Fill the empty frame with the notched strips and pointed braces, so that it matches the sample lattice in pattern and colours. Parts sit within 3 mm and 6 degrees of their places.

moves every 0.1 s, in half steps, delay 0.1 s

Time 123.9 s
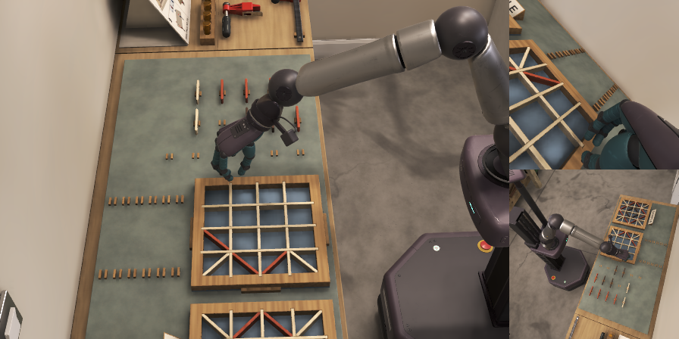C550 R485794503496600499403496475013t515533625i524561626m506561625r490540566l479540559e594708509

R531502614500538498500
R525504592502530500500
R519506571502524500500
R510504541
R507502518
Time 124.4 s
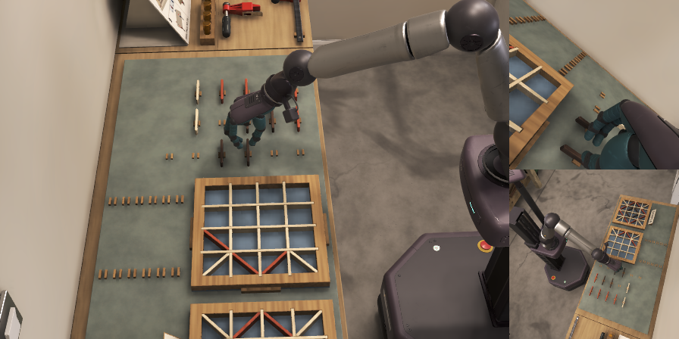C550 R490795523496600500400496497013t515533625i524561626m506561625r490540566l479540559e597705511

R503500505
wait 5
R502500498
hold
hold
hold
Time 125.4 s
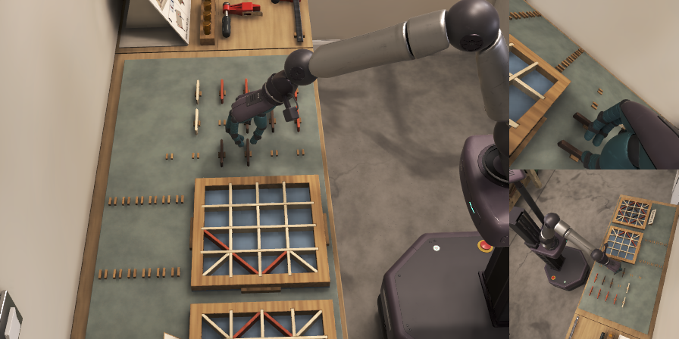C550 R490796523496600500400496497013t515533625i524561626m506561625r490540566l479540559e597705511

R502512500
R502524500
R502536500
R502536500
R502532500
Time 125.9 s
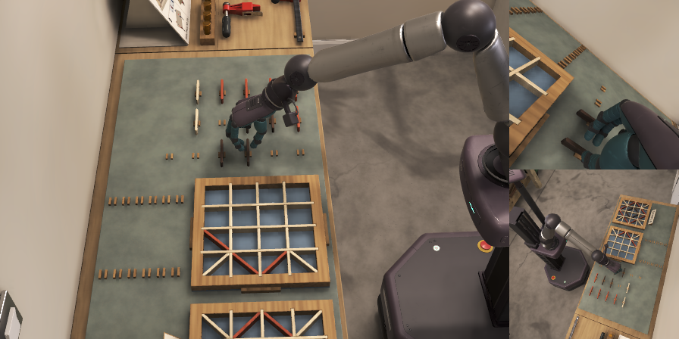C550 R490801523496600500400496497013t515533625i524561626m506561625r490540566l479540559e595707512

R502524502t500506500i500494500m500495500
R502514502
R502506500t500506500i500493500m500495500
Rt500506500i500493500m500494500
Rt500500499i500498499
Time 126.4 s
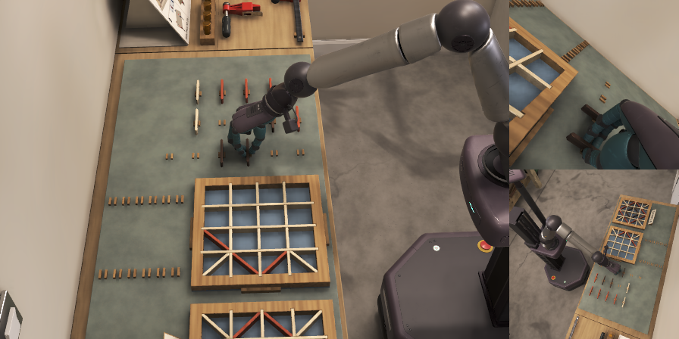C550 R490805523496600500400496497003t515537625i524555627m506556626r490540566l479540559e594708512

R502500500t500506498i499495498m500498499
R502500500t501514495i498494497m499496497r500500498l500500498
R502492500t502521493i498491497m499494496r500500497
R502484500t502520493m499493496l501500497
R502472500i498490497m500492496r500500497
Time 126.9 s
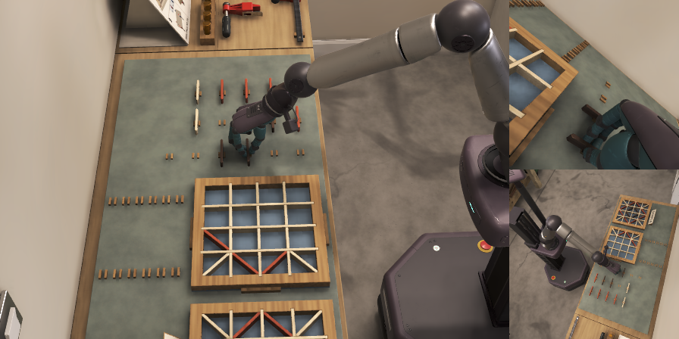C550 R490804523496600500400496497001t515539625i524554626m506555626r490540563l479540557e594707512

R502462498i497490496r500500497l501500498
R501456484500494500500l500500498
R501458462500486500500r500500497l500500498
R499468431502476500500
R500480406504468501500t503519493r500501497l500501498
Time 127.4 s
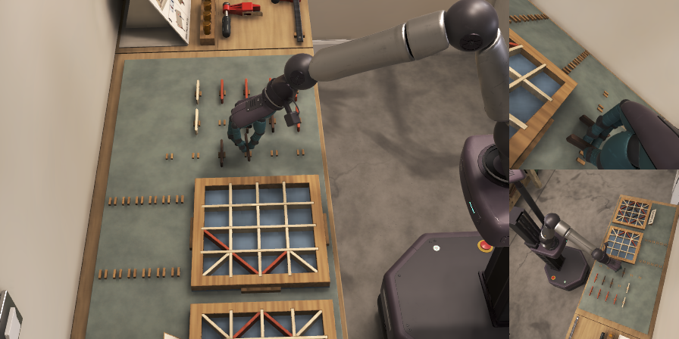C550 R490796517496600500401496490001t515539625i524554626m507555625r490540559l479540554e597705511

R499490388506460503500
R499496378506456503500
R501498372506454503500r499501498l500501498
R501500372506456503500
R499498371504456503500e480514480
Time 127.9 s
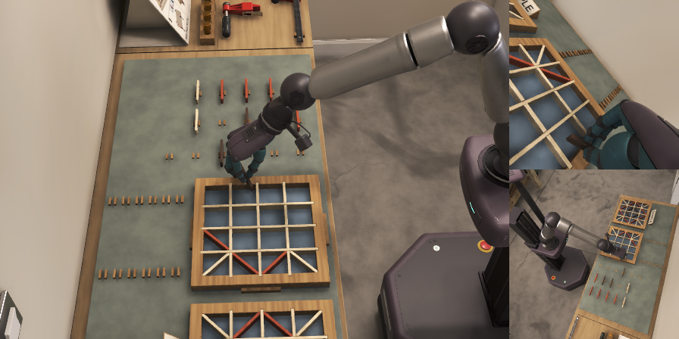C550 R489795490494600503409496459001t515539625i524554626m507555625r490542556l478541551e596706508

R501498372504456503500r500502499e476516477
R499502378504456503500e472520478
R499506390504460503500
R501512411504468503500
R501512433502476502500
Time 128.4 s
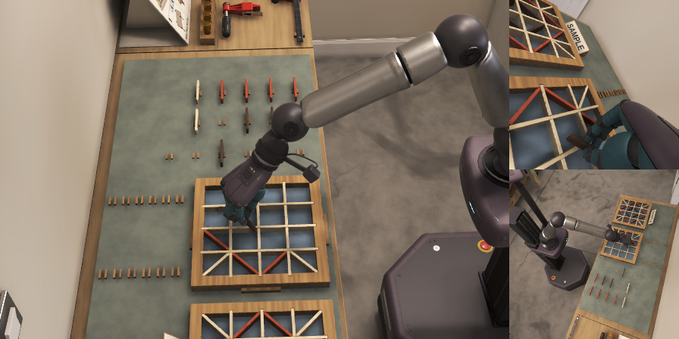C550 R488796464491599505426496432001t515539625i524554626m507555625r490543556l478542551e590710503

R501510462
R501504484500494502500
hold
hold
Rm498491495
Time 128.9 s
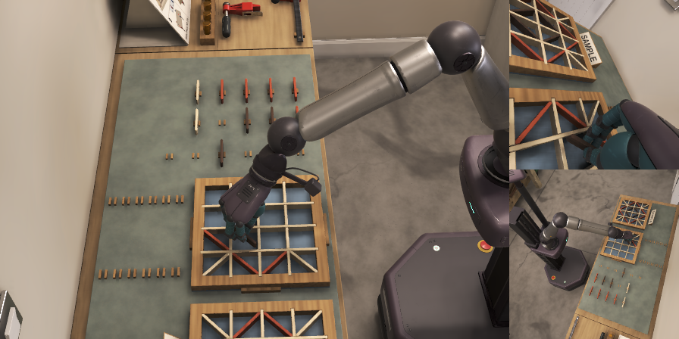C550 R488797459489599504431496428001t515539625i524554626m507555625r490543556l478542551e588712502

hold
hold
hold
R501498504
hold
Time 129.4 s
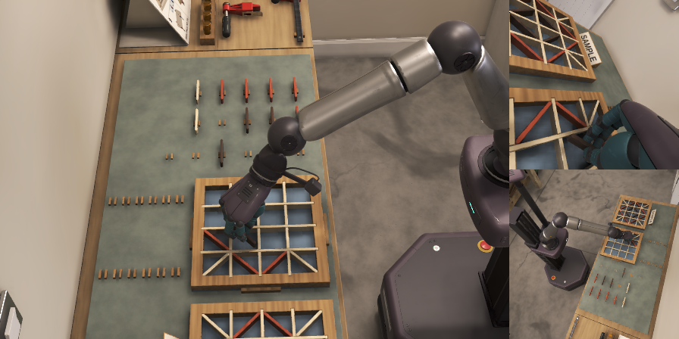C550 R488797459489599504431496428001t515539625i524554626m505555625r490543556l478542551e588712502

hold
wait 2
R504502503500502500500
R504506503500504500500
R504510503
R504510501498502500500
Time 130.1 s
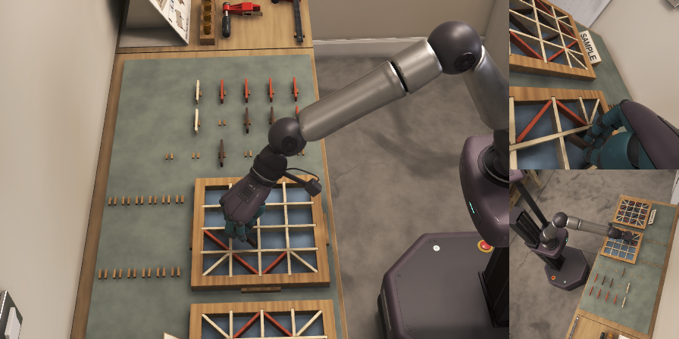C550 R488798459489599505429496429001t515539625i524554626m505555625r490543556l478542551e588712502

R504508499496502497500
R507504497493500493500t504519493m500492496
R506500499492500490500
R503498505490500490500
R503500507491500492500
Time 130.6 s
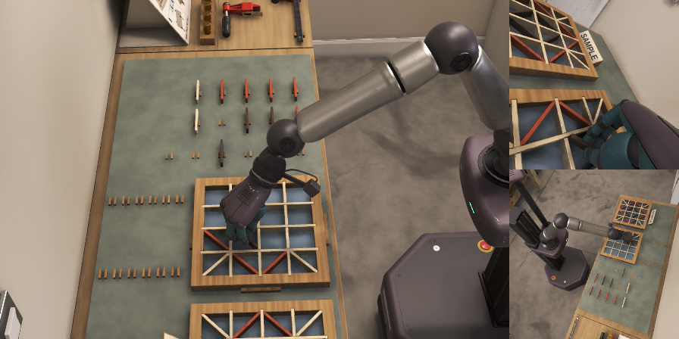C550 R489800459495600500429496430001t515539625i524554626m505555625r490543556l478542551e587713504

R501502506493500495500
R502506502
R500508502
R497512504
R497512506
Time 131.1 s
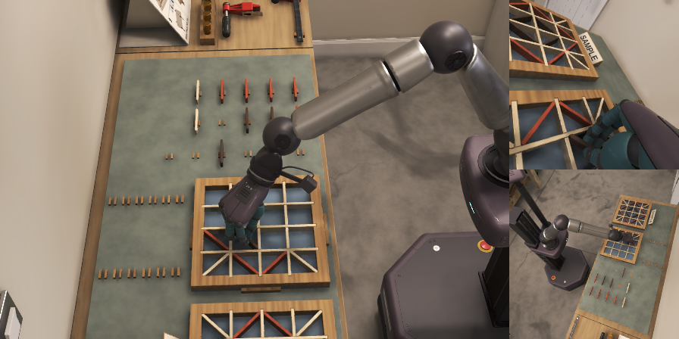C550 R489801459497600497429496430001t515539625i524554626m505555625r490543556l478542551e585714505

R499512504
R501510504
R501508504
hold
hold
